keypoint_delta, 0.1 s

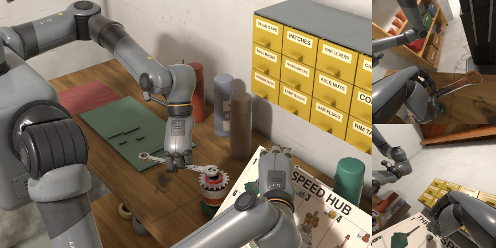R 150 650 815, 16 56 81, 8 -83 55, 12, tips 17 32 124, 25 61 124, 6 61 124, -14 61 121. L -52 746 958, 12 98 17, 13 -18 97, 4, tips 17 -31 108, 25 -58 110, 6 -44 64, -14 -42 56. Base. Camera 1780, -3 54 84, 100 5 0

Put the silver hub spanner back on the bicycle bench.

R500500500t500500500i500500500m500499500r500500500 L498499500499502496500500504t501494498i500506497m500500500r500500500 B500500500
